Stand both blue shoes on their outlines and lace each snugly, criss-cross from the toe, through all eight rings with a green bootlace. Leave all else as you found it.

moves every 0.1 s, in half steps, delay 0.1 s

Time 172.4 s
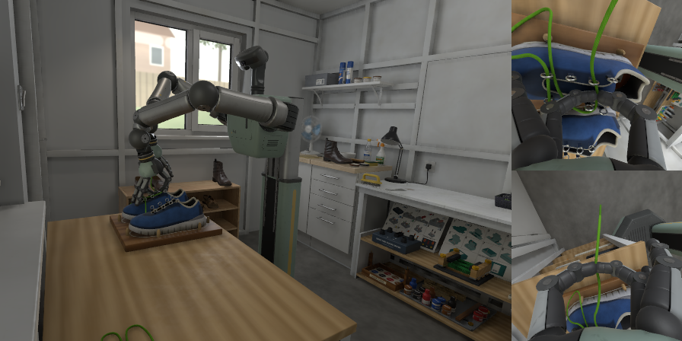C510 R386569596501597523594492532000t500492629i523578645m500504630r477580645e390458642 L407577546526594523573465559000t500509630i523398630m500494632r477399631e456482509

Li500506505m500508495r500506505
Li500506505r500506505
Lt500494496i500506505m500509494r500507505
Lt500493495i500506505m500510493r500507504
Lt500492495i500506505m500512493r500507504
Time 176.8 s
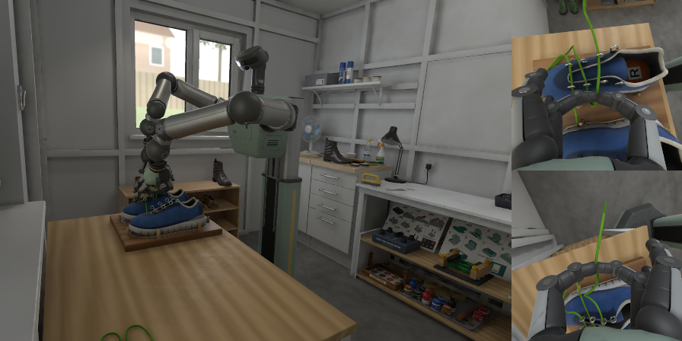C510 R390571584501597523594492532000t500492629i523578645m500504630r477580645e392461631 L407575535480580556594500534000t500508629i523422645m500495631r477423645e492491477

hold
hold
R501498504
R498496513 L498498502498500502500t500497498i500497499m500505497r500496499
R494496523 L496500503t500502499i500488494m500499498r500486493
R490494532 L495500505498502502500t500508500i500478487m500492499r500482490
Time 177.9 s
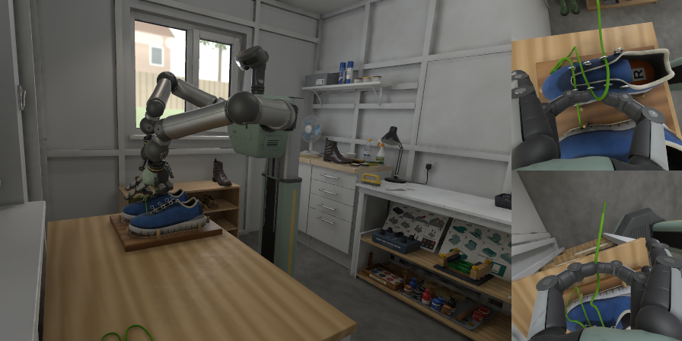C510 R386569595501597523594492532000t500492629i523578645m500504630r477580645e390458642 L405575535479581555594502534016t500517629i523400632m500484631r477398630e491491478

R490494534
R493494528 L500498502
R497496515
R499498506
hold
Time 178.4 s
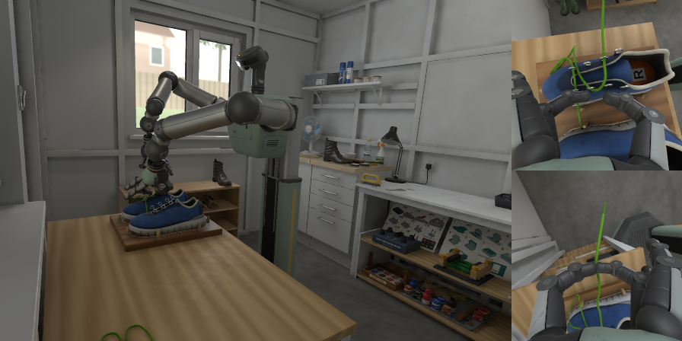C510 R384568601501597523594492532000t500492629i523578645m500504630r477580645e389457648 L405575536479581555594502534016t500518629i523399630m500484631r477398630e491491478

hold
hold
R501498506 L504494499496508503500
R498496513 L506492497491518506500
R497496515 L507486493483532509500
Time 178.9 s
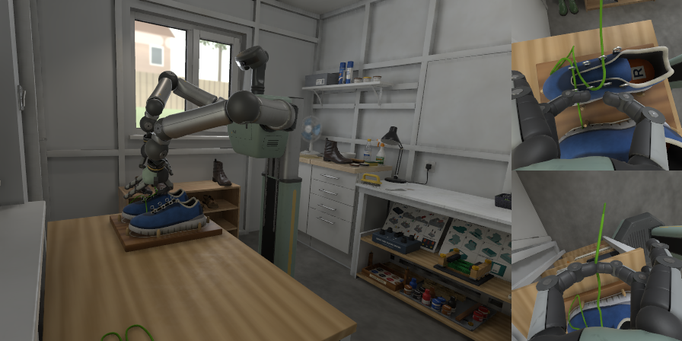C510 R384568602501597523594492532000t500492629i523578645m500504630r477580645e389457649 L405575535480582554596505527016t500518629i523399630m500484631r477398630e490489478

R496498513 L508482488476548512500e466446524
R499498508 L510474486468564516500
R501498504500502500500 L514472485464572517500
R504496497498508500500 L515470483463578519500
R504492489496518503500 L517472483463578521500e477426541
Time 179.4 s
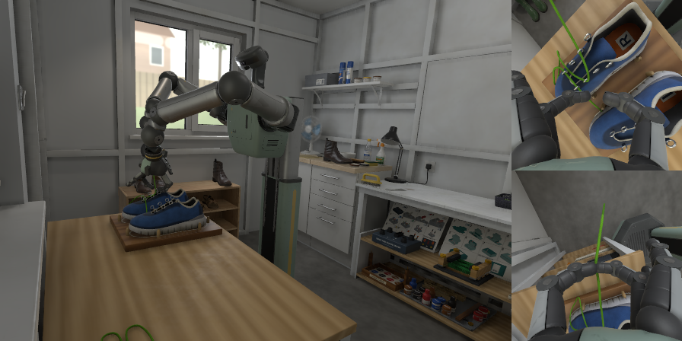C510 R383567603501597523595492530000t500492629i523578645m500504630r477580645e389457650 L408569531494593535592519466016t500518629i523399630m500484631r477398630e482472486

R506486479494536503500 L518476487470580524500
R508480468492552503500 L519478493476582525500
R510474455489568506500 L520484496482584526500
R510470445485582509500e497506507 L520488500490586526500e519488493
R512470445487588506500e497506505 L521492506498586523500e524500486
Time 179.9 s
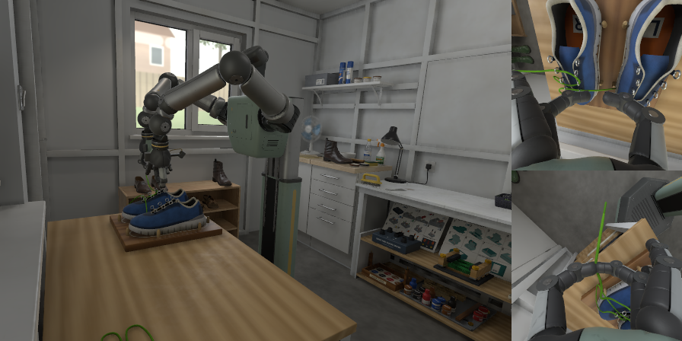C510 R385561592506599510595497470000t500492629i523578645m500504630r477580645e388458652 L413564529490597521528523407016t500518629i523399630m500484631r477398630e484461489

R512470445489590506500e496510501 L522496510504586522500e523510480
R511474447491590504500e495514495 L521498513508586521500e520520478
R511478449492592501500e494514489 L519502517512586520500e512516486
R512484453497592496500e494516481 L517504517513582518500e503514491
R512488455501592494500 L515506518513578516500e493520495
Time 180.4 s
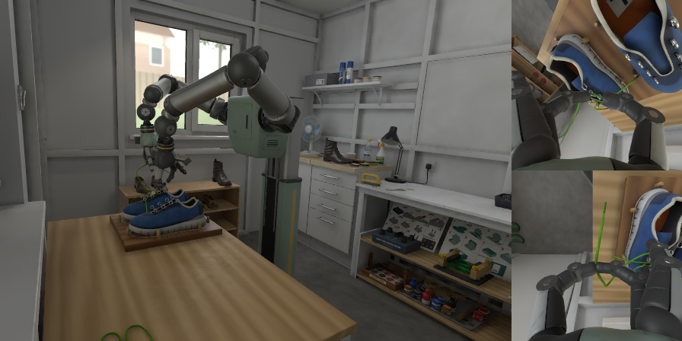C510 R388556579508600499548496412000t500492629i523578645m500504630r477580645e387461650 L418564532493594535456529415016t500518629i523399630m500484631r477398630e489463485

R511492459502588489500e499508472 L515510516513570514500
R512498463503586485500e500508476 L512516512510562512500
R510504466503582485500e494520479 L508526509508548509500e470520512
R514510467504576487500 L503536508505536503500e465534508
R518522464503566491500 L503536504500526502500e469530508
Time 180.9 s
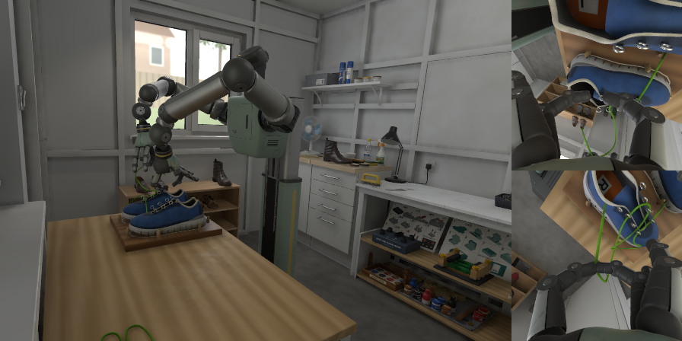C510 R391556568517598494470499404000t500492629i523578645m500504630r477580645e386466645 L420570535506590543417528452016t500518629i523399630m500484631r477398630e484469486

R520530466501550494500 L503528504498516502500e475518511
R520528474500536498500 L502514502
R515518483500522500500 L502502502500500500500
R509508492
R504502499498502500500
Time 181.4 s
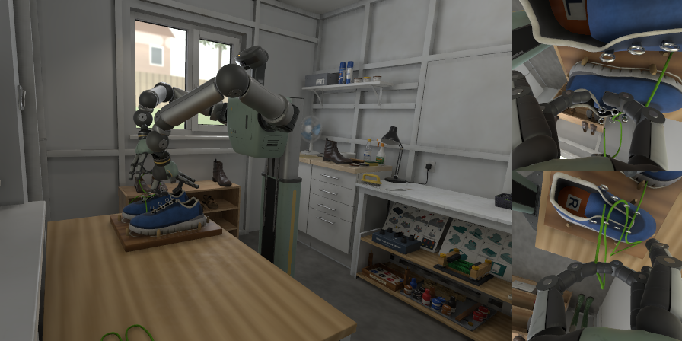C510 R394562561517598489444501417000t500492629i523578645m500504630r477580645e385472641 L420574535508590542414528457016t500518629i523399630m500484631r477398630e481471487

hold
hold
hold
hold
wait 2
R508508501495500495500
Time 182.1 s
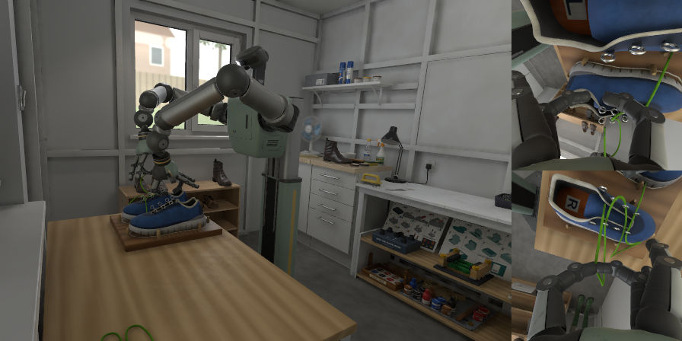C510 R395563561517598489444500417000t500492629i523578645m500504630r477580645e385472642 L420574535508590542414528457016t500518629i523399630m500484631r477398630e481471487

R514516499490500492500
R516522499488500490500
R516522497490500492500
R512514498
hold
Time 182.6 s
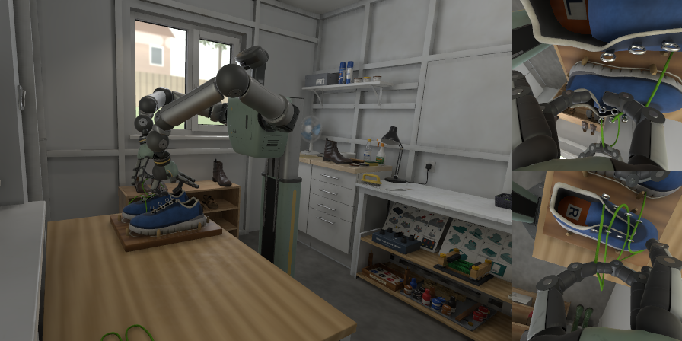C510 R398567560524595482444498417000t500492629i523578645m500504630r477580645e382478646 L420574535508590542414528457016t500518629i523399630m500484631r477398630e481471487

hold
hold
hold
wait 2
R504502497
R505506493
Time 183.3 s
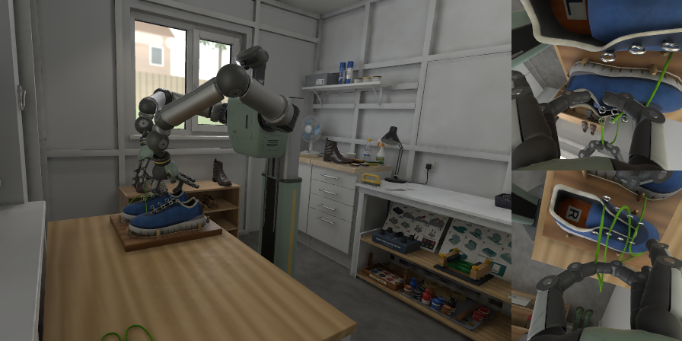C510 R398568560523595482444498417000t500492629i523578645m500504630r477580645e382478646 L420574535508590542414528457016t500518629i523399630m500484631r477398630e481471487

R508508490
R510506488
R514506487
R518508487498500498500
R518514487491500494500
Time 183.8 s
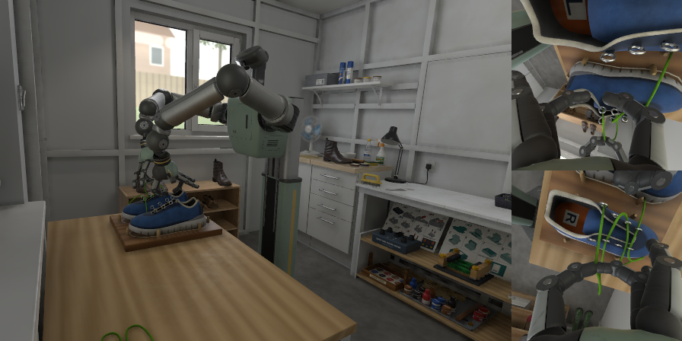C510 R401570557524595481444498417000t500492629i523578645m500504630r477580645e383480642 L420574535508590542414528457016t500518629i523399630m500484631r477398630e481471487

R514520487486500488500
R510522490485498484500
R509516492486498488500
R506508497491500494500
hold
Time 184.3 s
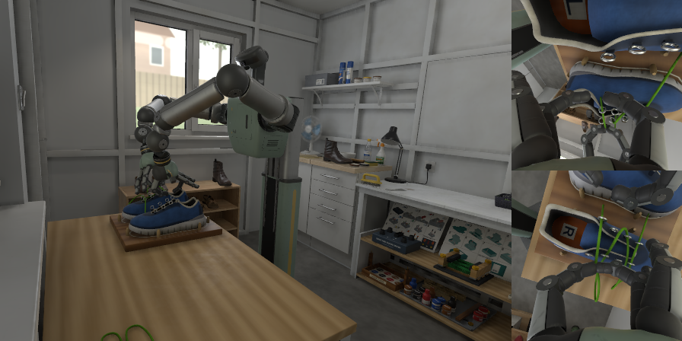C510 R404575553533590471444494417000t500492629i523578645m500504630r477580645e381488647 L420574535508590542414528457016t500518629i523399630m500484631r477398630e481471487

hold
hold
hold
hold
hold
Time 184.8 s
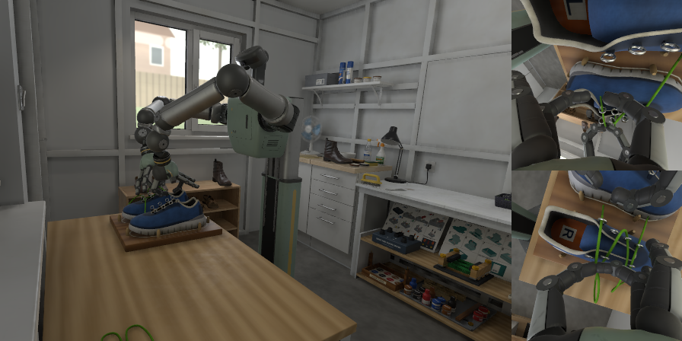C510 R404575553534590471444494417000t500492629i523578645m500504630r477580645e381488647 L420574535508590542414528457016t500518629i523399630m500484631r477398630e481471487

hold
hold
hold
L497500507496494501500
L492500514492484501500
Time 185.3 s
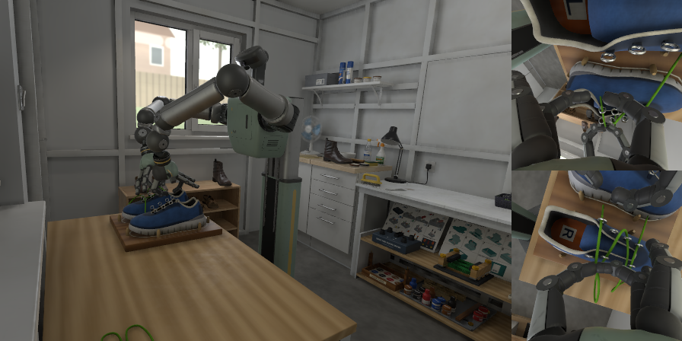C510 R404575553534590471444494417000t500492629i523578645m500504630r477580645e381488647 L420574535508590542414527457016t500518629i523399630m500484631r477398630e481471487

L487500521488476502500
L484502521486472502500t500498500m500502500
L487506521488476502500t500498499i500499499m500502499
L495510515492486503500t500496498i500501501m500506497r500502501
Lt500500499i500499499m500501500r500499499
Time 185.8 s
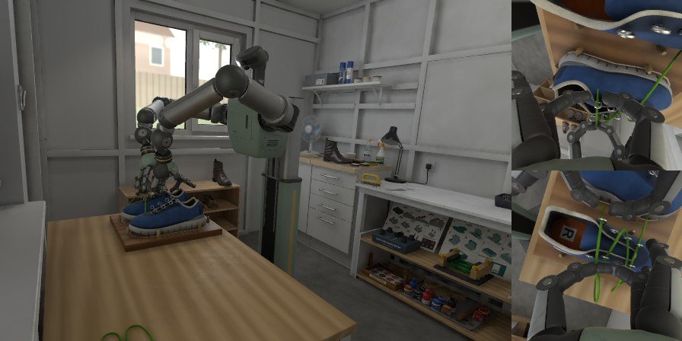C510 R404575553534590471444494417000t500492629i523578645m500504630r477580645e381488647 L416576540499594533425521437013t500516629i523399631m500485630r477398630e480472488

L500500502t500498499i500499499m500503499r500500499
L500498500500500500500t500501501i500498498m500498502
Lt500498501m500502501r500497497
Lt500496501m500504501
hold
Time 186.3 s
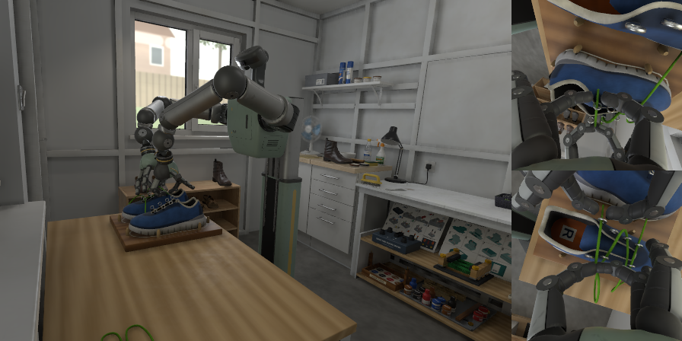C510 R404575553534590471444494417000t500492629i523578645m500504630r477580645e381488647 L416576540498594533426520436008t500514629i523400631m500489630r477402633e479472488

Lt500495500m500505500
Lt500496500m500505500
Lt500496500m500505500
Lt500496500m500505500
Lt500495499m500506499
Lt500495499m500506499
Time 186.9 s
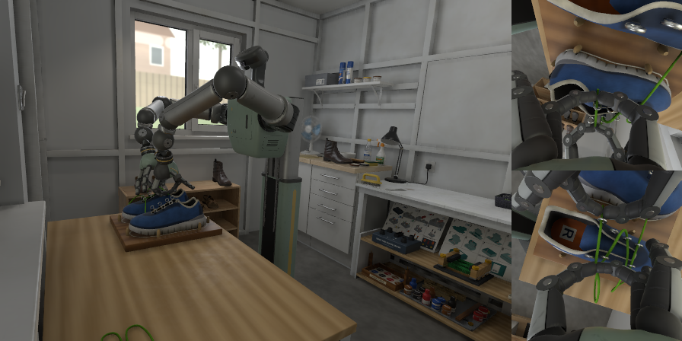C510 R404575553534590471444494417000t500492629i523578645m500504630r477580645e381488647 L416576540498594533426520436000t500509631i523400631m500494632r477401633e479472488

Lt500497498m500505497
Lt500493495i500501500m500511493r500499499
Lt500490493i500504503m500516489r500502502
Lt500490493i500506505m500516489r500505504
L504500499i500505504r500506504
Li500504503r500506504
Lr500505504
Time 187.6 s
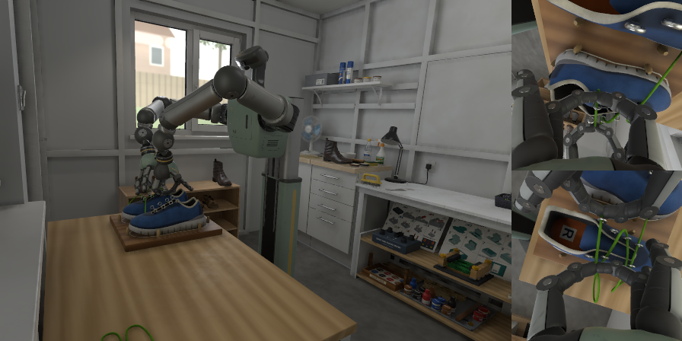C510 R404575553534589471444494417000t500492629i523578645m500504630r477580645e381488647 L416576540497594533426520436000t500508629i523407638m500496631r477407637e479472488

Li500503502r500507504
hold
Lr500504502
Rm500487491 Li500501500r500504502
R500496502499504496500t500504496i500506497m500492494r500506497 Li500501501r500505502
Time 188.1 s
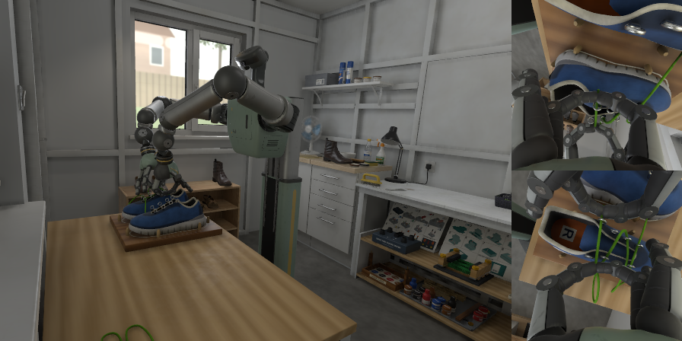C510 R404575553534590471444494417000t500492629i523578645m500504630r477580645e381488647 L416577540498594533426520436000t500508629i523411640m500496631r477415642e479472488

R496496503498510490500t500497499i500517491m500503498r500516490 Li500502501
R494496503496518487500t500491500i500518489m500510500r500517489e498514523 Li500504502r500504502
R493496505495522483500t500491500i500516489m500511500r500513491 L504498499i500502501r500503501
R493496505495520485500t500491500i500507494m500510500r500511491 L506490497494502499500i500503501
R496496503496514489500t500496500i500505495m500505500 L507478493487504498500i500503502r500502501
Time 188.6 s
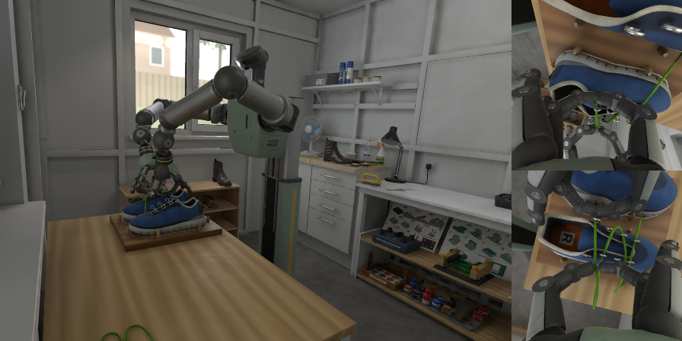C510 R402574553539585464433499426010t500485629i523594636m500513630r477596634e380492654 L417576540498595532426520436000t500508629i523415642m500496631r477421645e479471488

R500496502499506494500m500501500 L513464483483508495500
R502498502500502498500 L524458473479510494500i500504502
L538466461483508495500i500501500e516456509
L552478450e540472485
L562482440492500499500i500501500e556482472
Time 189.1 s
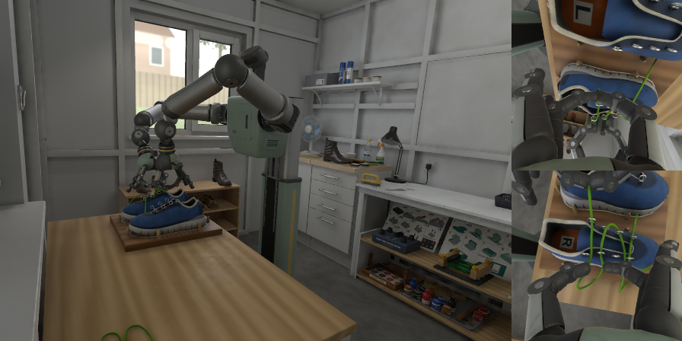C510 R402574554540583461429501429016t500482629i523595636m500516630r477602629e380493655 L423568532503598518422513439000t500508629i523419644m500496631r477422645e484461490

L568480437486496501500i500503501e557496467
L565474444476494500500e547490479
L558470451469492499500i500503501
L553470458465492498500
L550470462465492498500
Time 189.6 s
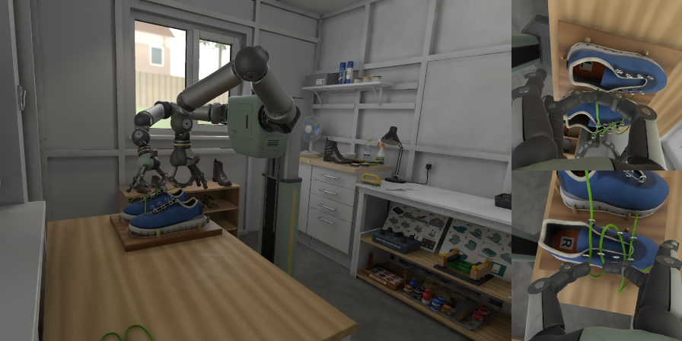C510 R402574553540583461429501429016t500482629i523595636m500516630r477602629e380493655 L439562516503600499425501433000t500508629i523422645m500496631r477422645e496455486

L546472463469492499500
L544476464473492499500e509464519
L539480469484496499500e515468514
L530484476492498499500e521482502
L523488482
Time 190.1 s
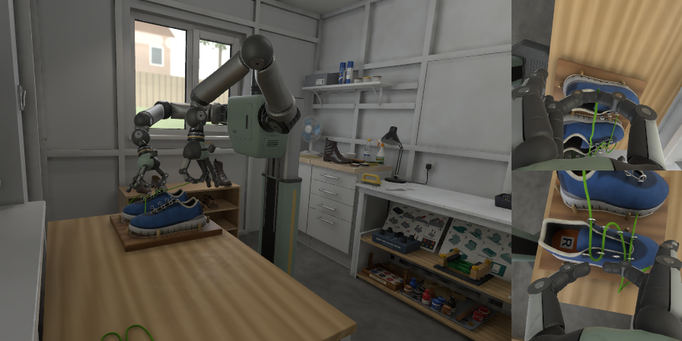C510 R402573553540583461430501429016t500482629i523595636m500516630r477602629e380493655 L451556506504597477429486431000t500508629i523423645m500496631r477422645e501448488

L518492485500500498500
hold
L504498499
hold
hold
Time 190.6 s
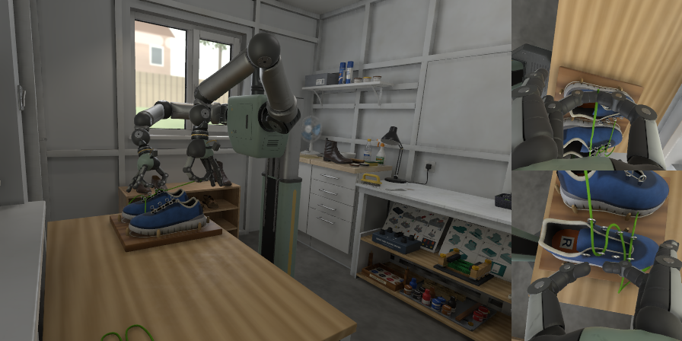C510 R402574553540583461429501429016t500482629i523595636m500516630r477602629e380493655 L453555504505597476429486431000t500508629i523423645m500496631r477422645e504448487

L509496496
L514492489
L518490487
L516492487
hold
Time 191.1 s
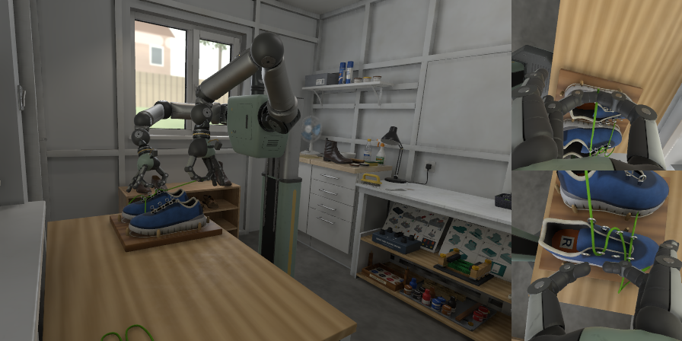C510 R402574553540583461429501429016t500482629i523595636m500516630r477602629e380493655 L456553502504597477429487431000t500508629i523423645m500496631r477422645e508448486

L504498501
L508500511500494500500
L514504524502486500500
L525512546504474499500
L536520565504464499500
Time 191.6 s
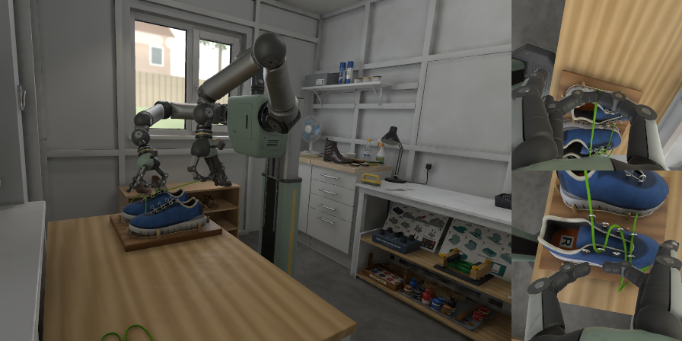C510 R402574553540583461429501429016t500482629i523595636m500516630r477602629e380493655 L458554505506597478434487426000t500508629i523423645m500496631r477422645e507448486

L543524580504456497500e461504509
L544526588506450497500e459506509
L539530591508448497500e456516506
L531532592511446494500e450528507
L513536595513444494500e444534506
